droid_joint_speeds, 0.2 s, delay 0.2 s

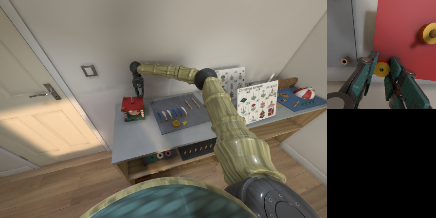R joints 94 27 83 72 96 86 64, 912 -114 950, -1 1 -100, 33 94 0, 23. Torso joints 633. Base. Head -21 42. Camera 128 -29 1488, 69 -26 -68, -35 -94 0

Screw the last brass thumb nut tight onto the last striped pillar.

[-0.05, 0.01, 0.05, 0.00, -0.03, 0.00, 1.88, 1.00, 0.014, 0.000, 0.000, 0.00, 0.00, 0.00]
